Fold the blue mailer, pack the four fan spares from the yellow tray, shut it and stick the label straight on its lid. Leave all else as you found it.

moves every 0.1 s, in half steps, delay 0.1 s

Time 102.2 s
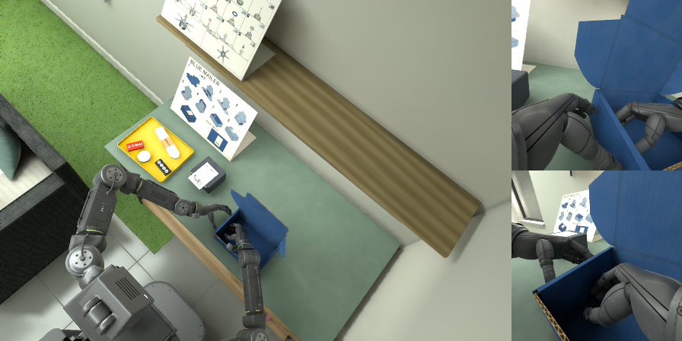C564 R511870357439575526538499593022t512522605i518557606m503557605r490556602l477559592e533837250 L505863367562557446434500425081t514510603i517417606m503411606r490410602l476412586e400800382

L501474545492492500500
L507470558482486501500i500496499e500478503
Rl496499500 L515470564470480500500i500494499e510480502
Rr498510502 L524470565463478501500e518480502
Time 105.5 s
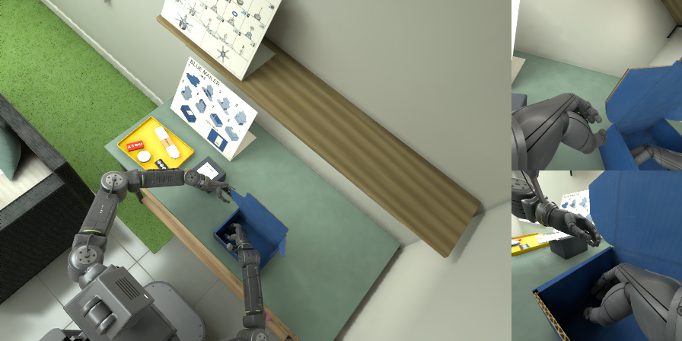C564 R511870357439575526538499593022t512522605i518557606m503557605r490558602l477556592e533837249 L508850389551550429425485435030t514476603i518436605m503431605r490428602l477426591e399806381

Rr497508502 L492428510529508508500i500496500r500499500e494428514
L515446475m500499500
Rl494504501 L515466448507502502500
L499480436
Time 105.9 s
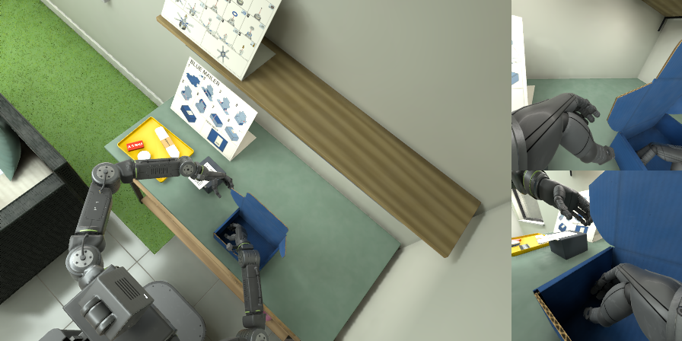C564 R511870357439575526538499592022t512522605i518557606m503557605r489558602l476557592e533837249 L506840391545562436423491437051t512492605i518428605m503429605r490428602l477427591e398797382

R496514498r498507502l494505501 L481488431
L472494428
L478496423
Rr498506501e497504503 L491498419e501448501
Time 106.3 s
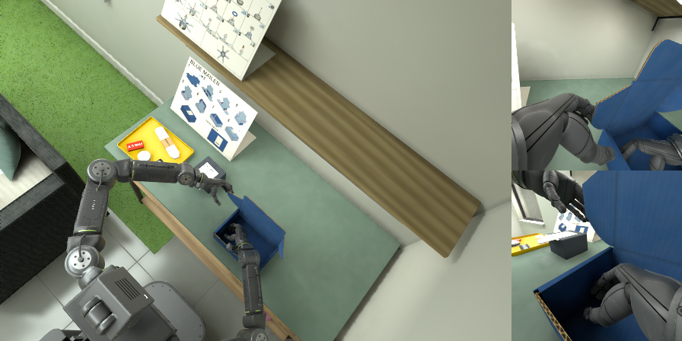C564 R511870357439575526538499592022t512522605i518557606m503557605r489558603l476557592e533837249 L505837381546563437423492436052t512493605i518428605m503428605r490428602l477427591e395792383

Rl494506500 L512498418e530436500
L525498423i501503500e545444499
L536500435i501504500e548472499
L527500459e530496500
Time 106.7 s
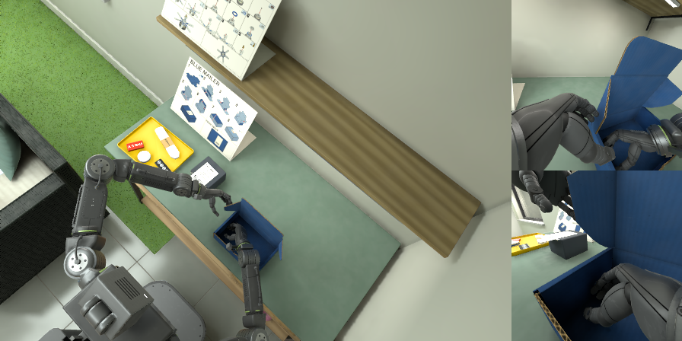C564 R511870357439575526538499592022t512522605i518557606m503557605r489558602l477558592e533837250 L505837368546563437423492436053t512493605i517426605m503428605r490428602l477427591e398781383

Rr499506502l494506500 L497500503e490522501
Rr499505502 L463502545i502503500
L433504578
Rl494505501 L421506586i501500500
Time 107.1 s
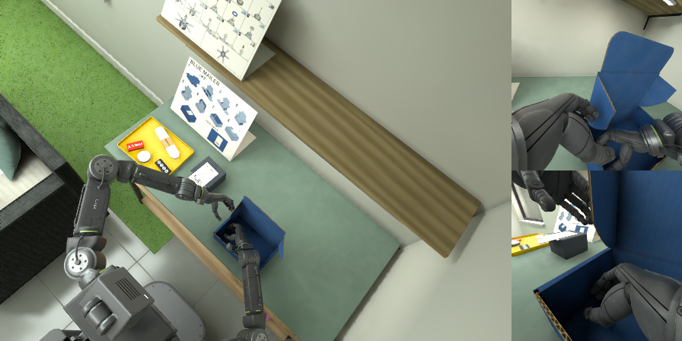C564 R511870357439575526538499592022t512522605i518557606m503557605r489558602l477559592e533837250 L506837367545563437423491437051t512493605i518430605m503428605r490428602l477427591e397784383

L427504577i500499500
Rr498504502 L443504560i499498500
L467502535
Rl494504500
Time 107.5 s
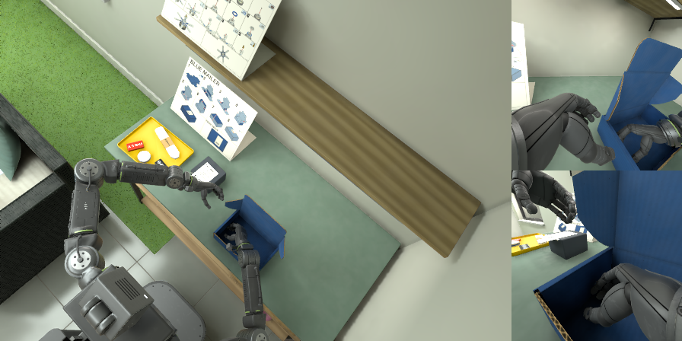C564 R511870357439575526538499592022t512522605i518557606m503557605r489558602l477559592e533837249 L494837380545563437423492437052t512493605i518430605m503428605r490428602l477427591e385792382

hold
Rr499503502
L500500500
hold
Rl494503500
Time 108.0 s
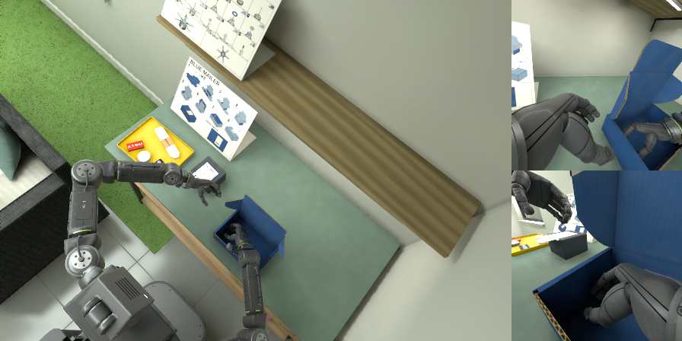C564 R511870358439575526538499592022t512522605i518557606m503557605r490557602l477559592e533837250 L492837382545563436423492437052t512493605i518429605m503428605r490428602l477427591e383793381

Rr499504501 L500500500
L500500503
Rl494503501
hold
Rr499503501
Rl494502500
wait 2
R501508501498498504500 L488498505504500502500
R511502509498496504500 L470496514508500503500
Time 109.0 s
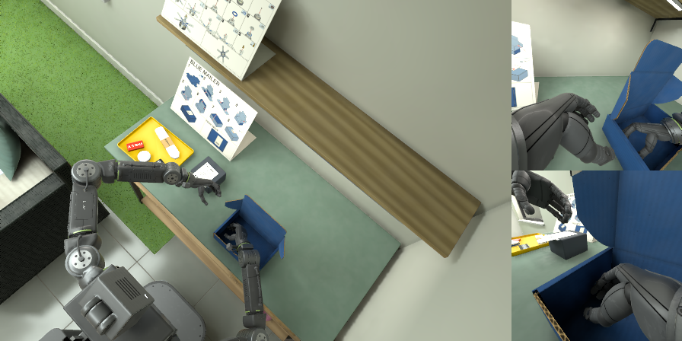C564 R511870358440575526538499592022t512522605i518557606m503557605r490558602l477559592e533837250 L492838382545563436423491437052t512493605i518429605m503428605r490428602l477427591e383793381

R519496518l494502501 L438492530517498506500
R526492525500496503500 L409488545525498510500e429474481
R513492532499496501500 L388482556531498510500
R494494535r500499500l495502500 L378480557534498510500
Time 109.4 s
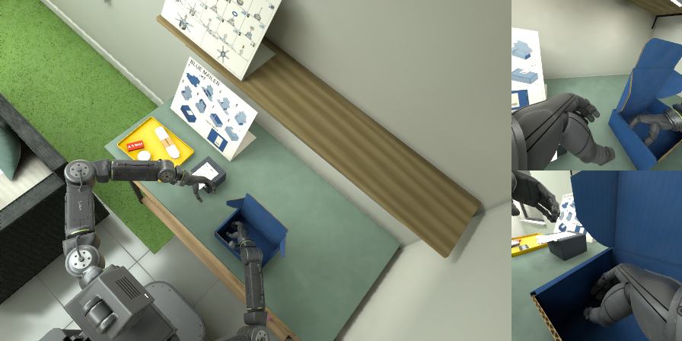C564 R513870360438575524536500593022t512522605i518557606m503557605r489559603l476559592e534836252 L485837386544568442424494436052t512493605i518429605m503428605r490428602l477427591e376791380

R476496539r501497499l495502500 L389482550531498510500
R461498541 L407486541527498508500
R454500542l497500500 L438492527
R454500542 L467494514508500503500
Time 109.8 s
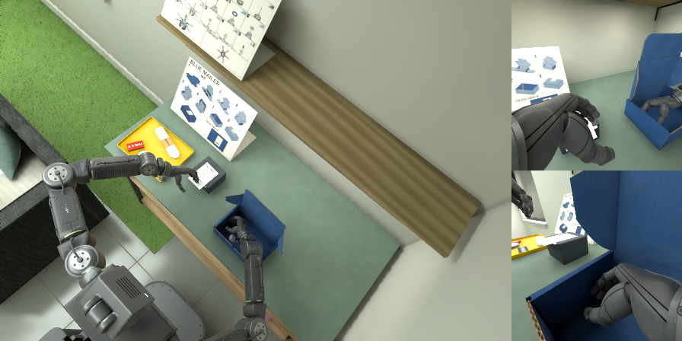C564 R511869366438575523535500594022t512522605i518556605m503557605r489558602l472560593e532835259 L467835396541579455425501434052t512493605i518429605m503428605r490428602l477427591e362788374

R454502542
R453500540l498499500
R451500542l498499499
R450500540
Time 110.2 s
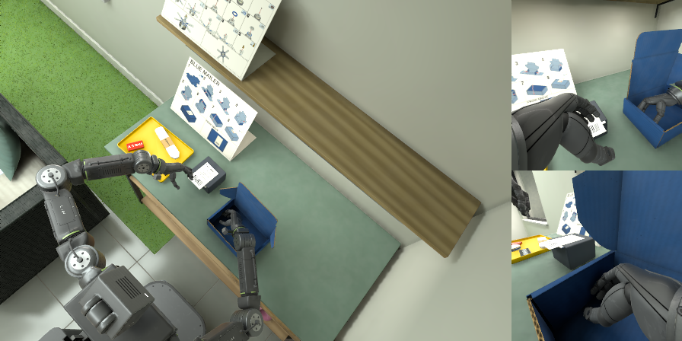C564 R504869373438575523535500594022t512522605i518556605m503557605r490557602l472559593e528836266 L463834398540581458425503434052t512493605i518429605m503428605r490428602l477427591e359788372

R451500539i500501500l497499499
R457500536l498499500
R468500527i500502500l498499500
hold
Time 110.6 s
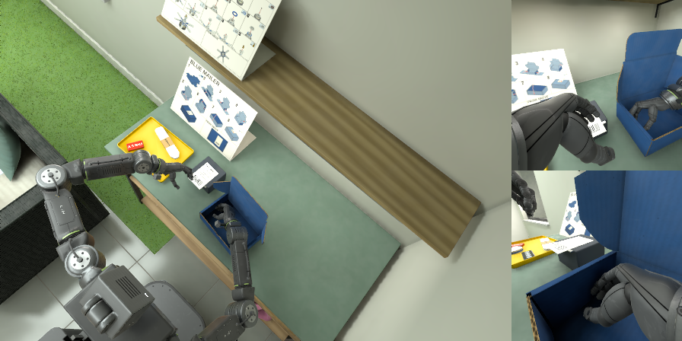C564 R497869380438575523535500594021t512522605i518556605m503557605r490557602l471557592e523836272 L463834398540581458425503434052t512493605i518429605m503428605r490428602l477427591e359788372

R491500505
hold
Rl498499500
hold
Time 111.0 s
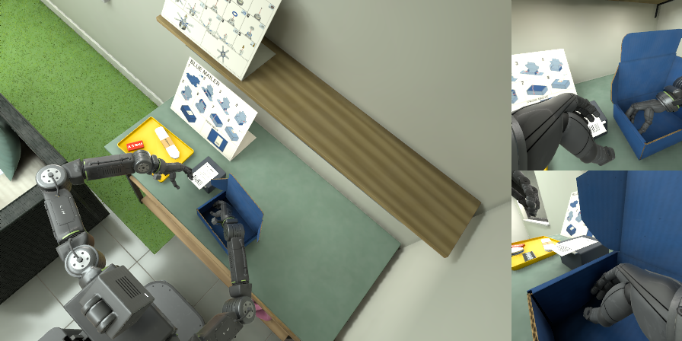C564 R494869382438575523535500594022t512522605i518557605m503557605r490557602l471556592e521836275 L463834398540581458425503434052t512493605i518429605m503428605r490428602l477427591e359788372

hold
hold
L502498496
Rl498500501
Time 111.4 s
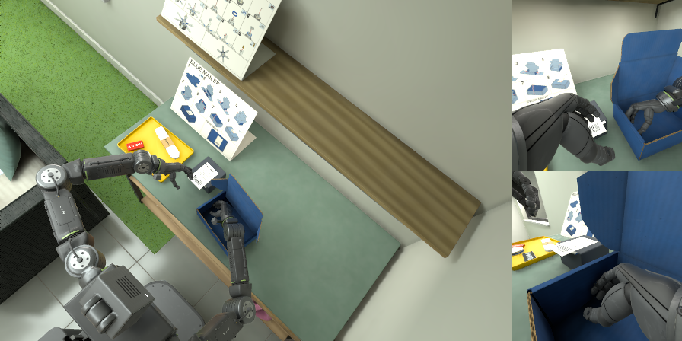C564 R494869382438575523535500594022t512522605i518557605m503557605r490557602l471556592e521836275 L463834398540581458425503434052t512493605i518429605m503428605r490428602l477427591e359788372

hold
hold
Ri500499500l497501500
R500496497l497502500e501492501 L500494497
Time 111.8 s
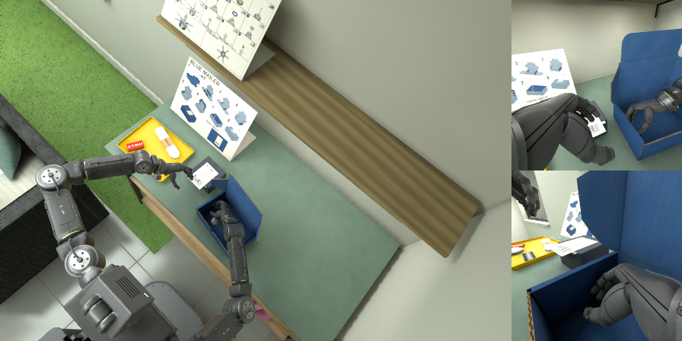C564 R494869382438575523535500594022t512522605i518557605m503557605r490557602l472555593e521836275 L463834398540581458425503434052t512493605i518429605m503428605r490428602l477427591e359788373

R500486497501500501500e501482501 L500484497e501482501
R500470497e501466501 L500468497e501468501
R500452497l502502500e501452501 L500452497e501452501
R499436496l506502499e501442501 L499438496e501444501
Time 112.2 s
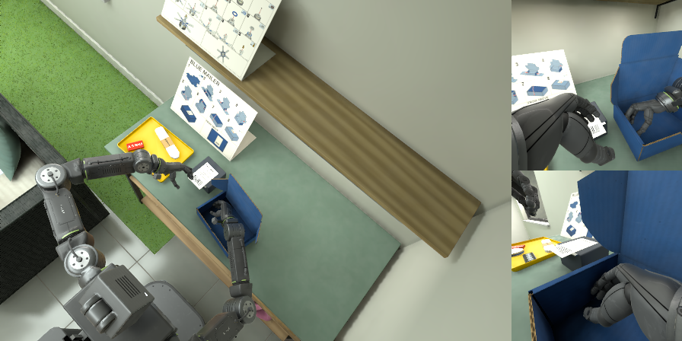C564 R494867382438575523535500594022t512522605i518556605m503557605r490557602l470556593e522834274 L463832398540581458425502434052t512493605i518429605m503428605r490428602l477427591e359786373

R499428496l506502499e503438503 L499428496e501440501
R497430497e500438503 L500430497e501440501
R499436499l502501500e498440504 L500434497e504440502
R499440499l501500500e498440504 L500440497e504442502
